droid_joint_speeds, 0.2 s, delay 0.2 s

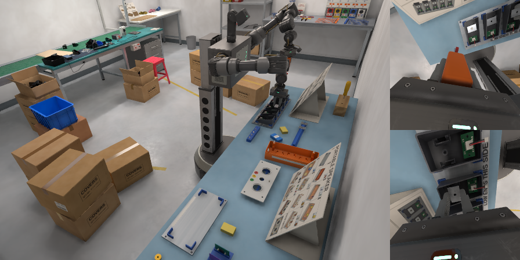R joints 101 3 -109 110 -69 4 107, 427 -33 58, -1 0 -100, -100 3 1, 25. L joints 132 37 -110 134 -71 29 152, 390 236 245, 0 0 -100, -55 -83 0, 42. Torso joints 678. Base. Camera 765 -1593 931, -46 68 -57, 85 52 -6

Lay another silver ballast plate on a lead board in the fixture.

[-0.04, -0.01, -0.03, -0.02, 0.01, -0.06, -0.01, 0.87, 0.00, 0.00, 0.00, 0.00, 0.00, 0.00, 0.00, 0.71, 0.000, 0.000, 0.000, 0.00]
